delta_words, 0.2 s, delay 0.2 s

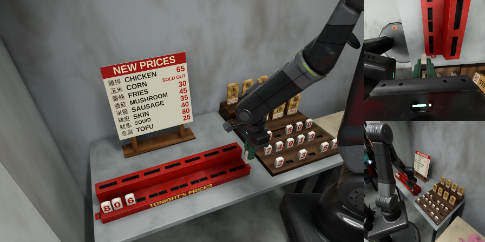R 199 595 572, 1 100 0, -33 0 94, 11. Base. Camera 685, -3 61 79, 100 5 0

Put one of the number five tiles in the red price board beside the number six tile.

R left 104 down 11 near 27 tipaway 0 close 11 B500500500
